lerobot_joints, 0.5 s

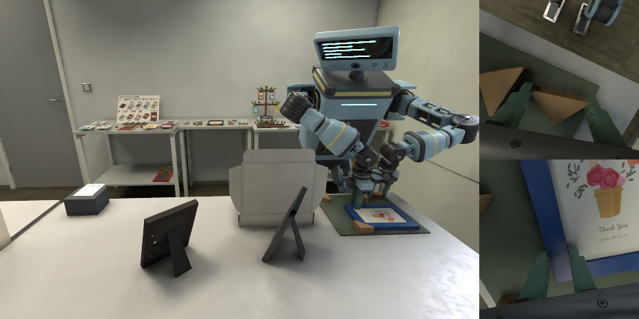R joints 122 23 -124 100 93 -59 -14, 459 -120 38, -6 -1 -100, 100 -4 -6, 26. L joints 103 20 -106 109 82 -73 -81, 353 37 24, -18 -3 -98, -17 99 0, 67. Torso joints 413. Base. Camera 1326 -647 536, -94 7 -32, 8 100 0
{"right_j1.pos": 121.6, "right_j2.pos": 23.5, "right_j3.pos": -124.2, "right_j4.pos": 100.5, "right_j5.pos": 93.0, "right_j6.pos": -58.9, "right_j7.pos": -14.0, "right_grip.pos": 23, "left_j1.pos": 102.9, "left_j2.pos": 20.2, "left_j3.pos": -105.5, "left_j4.pos": 108.6, "left_j5.pos": 82.0, "left_j6.pos": -73.3, "left_j7.pos": -80.8, "left_grip.pos": 61, "t1.pos": 413.3, "forward.pos": 0.0, "left.pos": 0.0, "turn_left.pos": 0.0}

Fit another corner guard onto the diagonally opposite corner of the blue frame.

{"right_j1.pos": 121.6, "right_j2.pos": 23.5, "right_j3.pos": -124.2, "right_j4.pos": 100.4, "right_j5.pos": 93.2, "right_j6.pos": -59.0, "right_j7.pos": -14.1, "right_grip.pos": 14, "left_j1.pos": 105.0, "left_j2.pos": 21.0, "left_j3.pos": -103.5, "left_j4.pos": 110.8, "left_j5.pos": 84.3, "left_j6.pos": -75.3, "left_j7.pos": -78.8, "left_grip.pos": 57, "t1.pos": 413.3, "forward.pos": 0.0, "left.pos": -0.1, "turn_left.pos": 0.0}
